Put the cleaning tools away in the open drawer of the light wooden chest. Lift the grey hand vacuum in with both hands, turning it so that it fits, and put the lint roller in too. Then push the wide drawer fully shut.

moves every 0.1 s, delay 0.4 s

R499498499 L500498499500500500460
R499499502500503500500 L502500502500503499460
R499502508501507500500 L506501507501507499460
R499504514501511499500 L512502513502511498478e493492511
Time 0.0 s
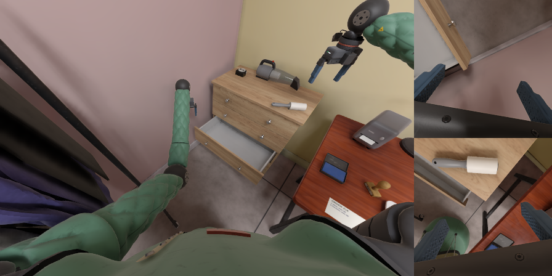C551 R625575395500600500599500513110e683549286 L461658431500600500401500487110e460646312

R500506519501515499500 L517502517502515498500e485490514
R499507523502518500500 L519502519503518497500e485487517
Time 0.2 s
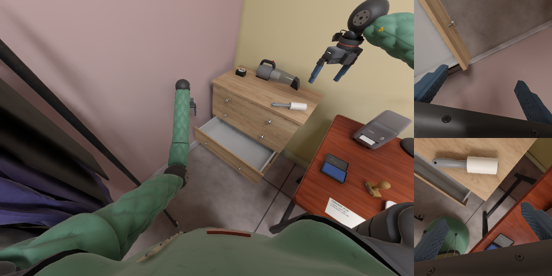C551 R625575395500600500599500513110e683549286 L461658431500600500401500487091e460646312

R499507524502519500500 L520501518503519497500e492486516
R500506524502519500500 L521498518503519497500
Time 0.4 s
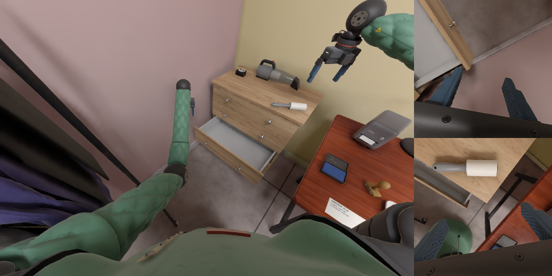C550 R625576397500600500600500506110e683550288 L463659433501600500400501494058e460646313

R500506523502518500500 L521497518503519497500
R500506522502518500500 L520495517504519497500
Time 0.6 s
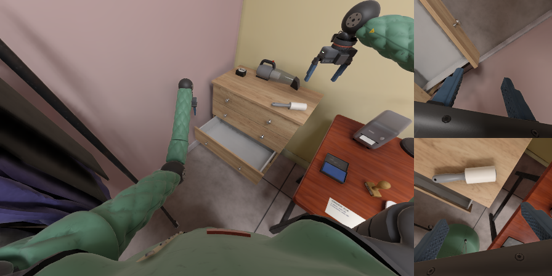C551 R625578402501600501600499495110e681550291 L467660437502600502400502505058e457644316

R500506523502519499500 L520494516504519498500
R501506523502519500500 L519492515504518498500
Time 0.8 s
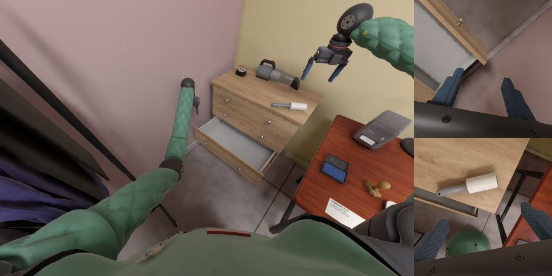C551 R625580407501600502598500480110e680551294 L471660441505600503402504520058e455642318

R500506523502519500500 L520490515505519498500
R501506522502519500500 L520489514505519498500
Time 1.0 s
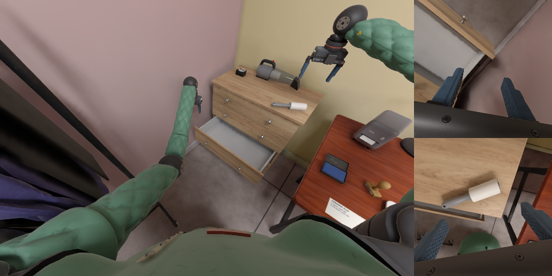C551 R625582412501600503595500468110e678552297 L476660445507600504406505533058e455639321

R500505522503519500500 L520487513505519498500
R501505522503518500500 L519485512505519498500
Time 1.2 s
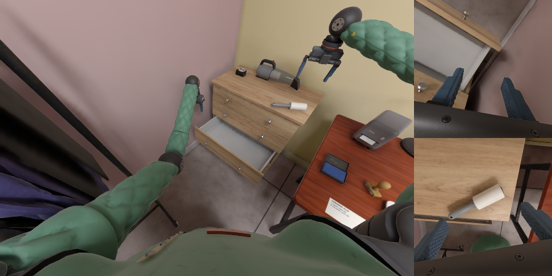C551 R626583417502600504589500455110e676553301 L480659448509599506411505546058e455636323

R501505522502518501500 L519483511505519498500
R501505521502518501500 L519482511505518498500
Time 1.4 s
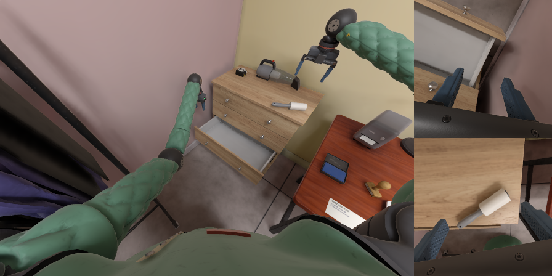C551 R626585422502600505582501443110e674554304 L484657452511599508418505558058e455633326

R501504521503518500500 L519480511506518499500
R501504521503518500500 L519479509506519499500e494477516
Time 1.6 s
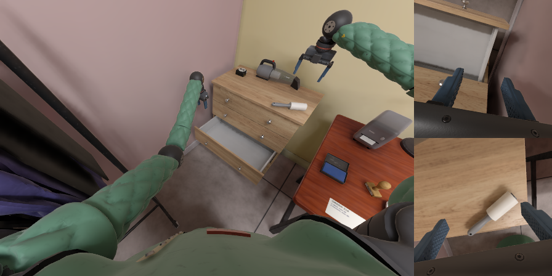C551 R626587427503600506573502432110e672555307 L489655455514599509427504569058e455630328

R502503520502518501500 L518478508506519499500e493477516
R501503520502518501500 L516476508506518499500e499477515
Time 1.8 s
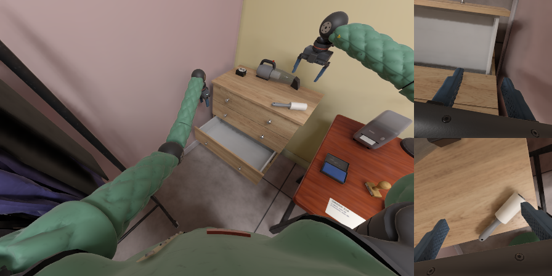C551 R627588432502600507564504423110e670556311 L493652457516598511437502578058e455627330

R502504521503518501500 L519474507506518499500
R502504521503518501500 L519472506506518499500
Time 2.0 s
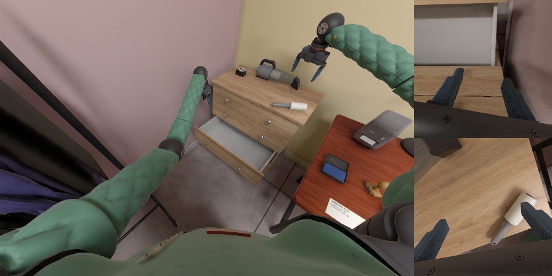C551 R627590436503600508553505415110e668557314 L497648459518598512449499586058e456624333

R503503519503518501500 L519471505507518500500
R501502520503518501500 L518469505507518500500
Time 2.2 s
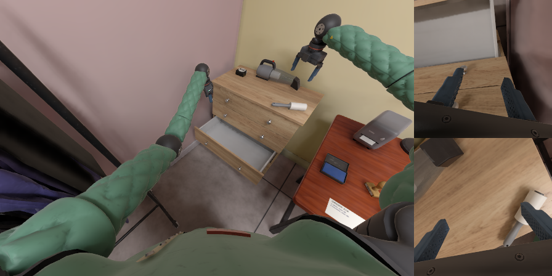C551 R627591441503600509541507409110e666558317 L501644461520597514461495592058e453620335

R502502519502518501500 L518468504507518500500
R502503520502518502500 L518466504507518500500
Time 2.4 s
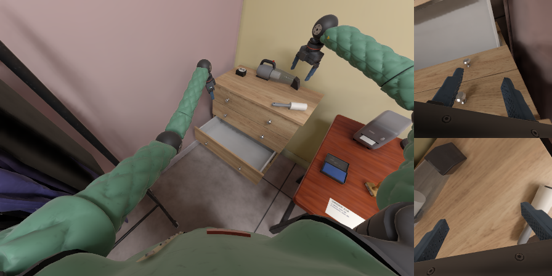C551 R628592446504599510528509404110e664559320 L505639463523596515474491596058e454617337

R503503519503518501500e483503519 L517466503507518500500
R503503519503518501500e482502520 L517463502508518500500
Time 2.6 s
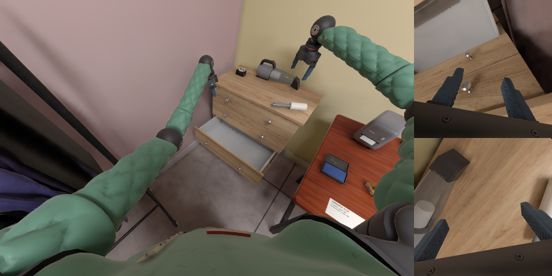C551 R629594450504599511515511402110e661559322 L509633464524596517486486598058e455614339

R502502518503518502500 L517462501508518500500
R503501518503517502500 L517461501508517500500e503471512
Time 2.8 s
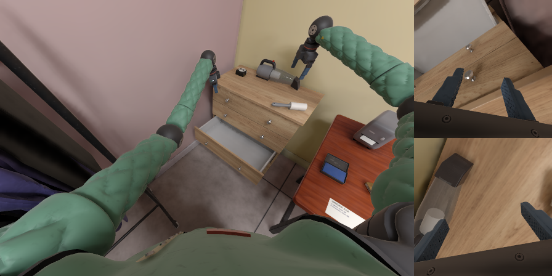C551 R629594454505599512502512401110e659560326 L513626465527595518500482598058e455610341

R503501518503517502500 L518459500508517501500e498468513
R503501518503517502500 L516458499508517501500
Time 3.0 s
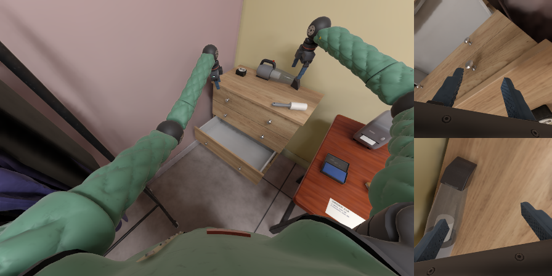C551 R630596459505599513488513402110e656560328 L517619466529594519513476596058e456606343

R503501518503517502500 L516456499509518501500
R503500517503516501500 L516458499508516501500
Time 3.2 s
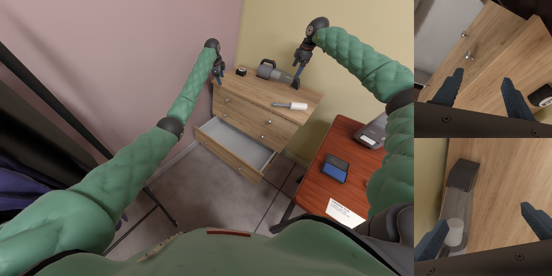C551 R631596463505599514475515404110e654560331 L521611467531593521525471592058e457603344

R503500515502515501500 L515461498507514501500
R502500511502512501500 L511467497506512500500
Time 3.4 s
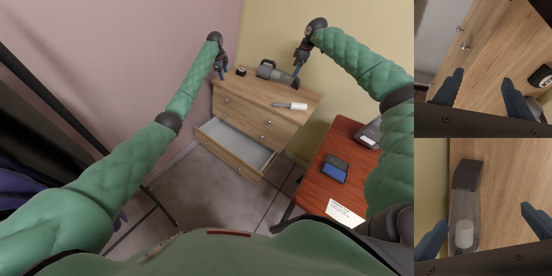C551 R631597467506599515463516408110e651560333 L525603467533592522537466586058e456597346

R501500508502509501500 L508473497505510500500
R500499505501506501500 L505483497503506500500
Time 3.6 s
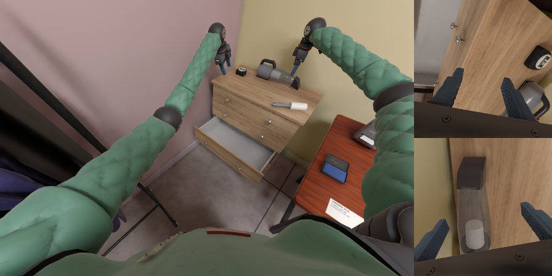C551 R632598471506599516452517414110e649560336 L528594467535591524548461579058e456593348

L502491498
hold
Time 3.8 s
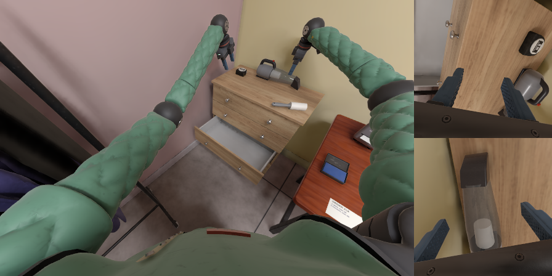C551 R633598474507598516443517420110e646560339 L531587467536590524556458572058e457588350

hold
hold
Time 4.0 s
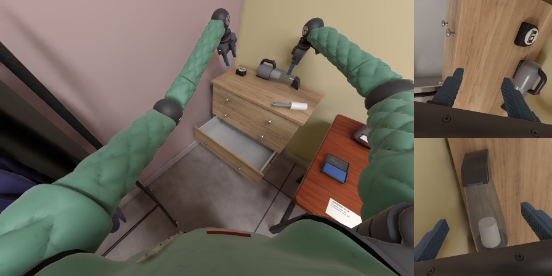C551 R633599476507598517438518423110e644560340 L533582467538589525560456567058e457585350

hold
hold
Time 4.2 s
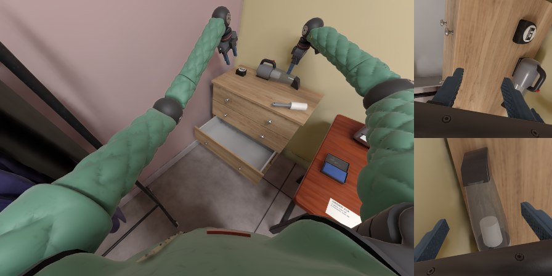C551 R633599476507598517437517424110e643560341 L533581467538589525561456566058e457584351

R499496498 L499497497
R499496497 L499496497
hold
R499497498
hold
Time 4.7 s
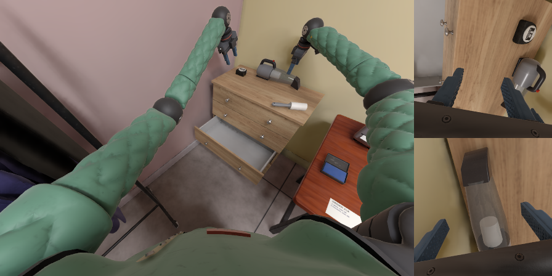C551 R633599476507598517437517424110e643560341 L533581467538589525561456566058e457584351

hold
Re492496506
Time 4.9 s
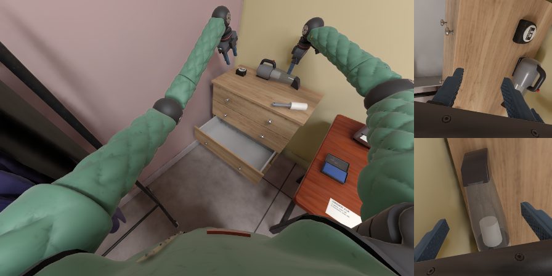C551 R633598476507598517437517424110e644560341 L533581466538589525561456566058e457584351

Re493490507
R499496499e494484505
Re493481507
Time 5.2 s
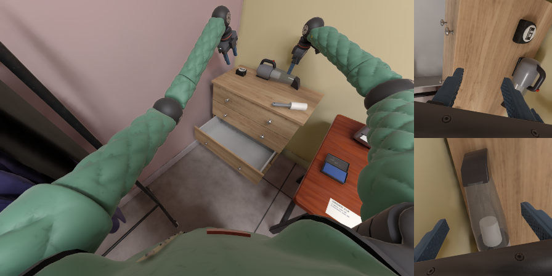C551 R633598476507598517437517424110e644560340 L533581466538589525561456566058e457584351

Re492482508
R499497499501500500500e493484507
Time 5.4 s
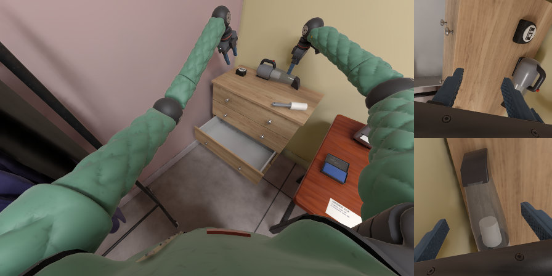C551 R633599476507598517437517424110e644559340 L533581466538589525561456566058e457584351

Re491484508
Re490484509
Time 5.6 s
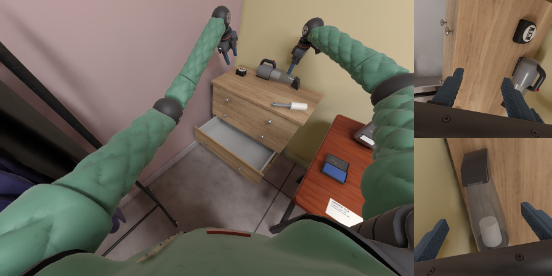C551 R633599476507598517437518424110e645555340 L533581466538589525561456566058e457584351

Re489480510
Re489482509
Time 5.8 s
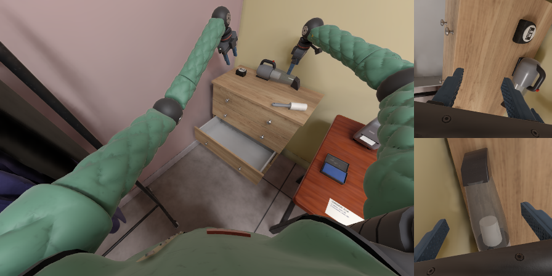C551 R633599476507598517437518424110e645551340 L533582466538589525561456566058e457585351

Re488486510
Re487485510
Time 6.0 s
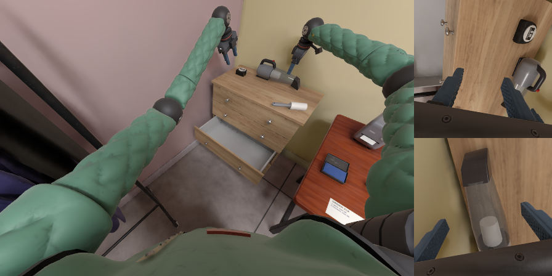C551 R633598476507598518437518424110e646547339 L533581466538589525561456566058e457584351

Re486487511
hold
